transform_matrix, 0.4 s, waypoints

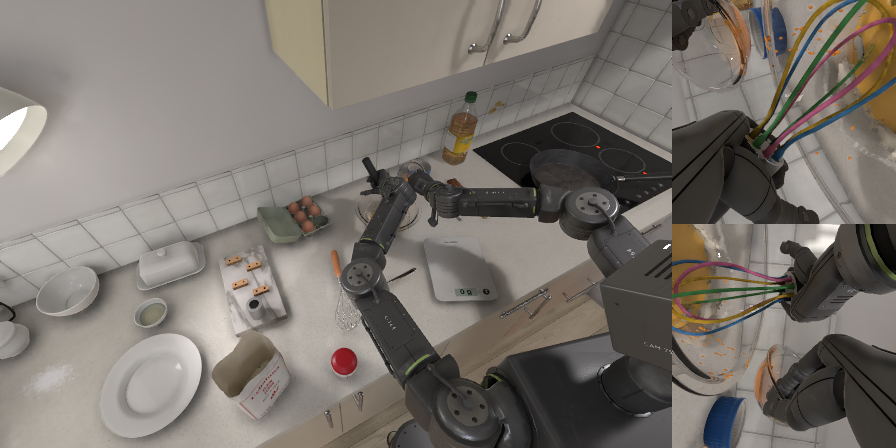R 730 6 124, 68 -44 -59, 65 73 20, 0, tips 15 31 105, 17 43 106, 4 40 103, -10 41 102, -22 46 92. L 775 156 105, 57 63 -53, -70 71 9, 9, tips 13 -2 105, 17 -25 71, 5 -23 65, -7 -20 62, -14 -28 82. Base. Camera 10 398 836, 65 -11 -75, -20 -98 -4
right matrix: -0.341 0.648 0.681 0.730 0.520 0.734 -0.437 0.006 -0.783 0.205 -0.587 0.124; gripper: 0.000; thumb: 0.015 0.031 0.105; index: 0.017 0.043 0.106; middle: 0.004 0.040 0.103; ring: -0.010 0.041 0.102; little: -0.022 0.046 0.092
left matrix: -0.431 -0.699 0.570 0.775 -0.321 0.710 0.627 0.156 -0.843 0.087 -0.530 0.105; gripper: 0.009; thumb: 0.013 -0.002 0.105; index: 0.017 -0.025 0.071; middle: 0.005 -0.023 0.065; ring: -0.007 -0.020 0.062; little: -0.014 -0.028 0.082
base: 0.000 0.000 0.000

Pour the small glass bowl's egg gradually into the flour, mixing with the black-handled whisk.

right matrix: -0.332 0.645 0.689 0.729 0.511 0.736 -0.443 0.005 -0.793 0.205 -0.574 0.124; thumb: 0.016 0.055 0.095; index: 0.016 0.028 0.100; middle: 0.003 0.038 0.102; ring: -0.010 0.040 0.101; little: -0.024 0.044 0.091
left matrix: -0.409 -0.701 0.584 0.781 -0.173 0.688 0.704 0.208 -0.896 0.187 -0.403 0.115; thumb: 0.012 -0.003 0.105; index: 0.016 -0.025 0.069; middle: 0.006 -0.024 0.064; ring: -0.007 -0.020 0.060; little: -0.013 -0.027 0.081
